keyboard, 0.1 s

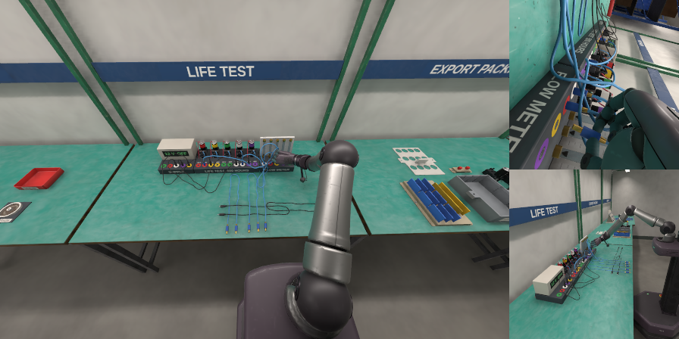R 133 692 731, -24 43 87, -97 -10 -22, 0, tips 19 37 105, 19 58 107, 6 45 63, -10 43 56, -22 42 51. Base. Camera 785, 0 74 67, 100 0 0

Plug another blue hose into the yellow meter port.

> thumb -1 -5 3 index -1 4 3
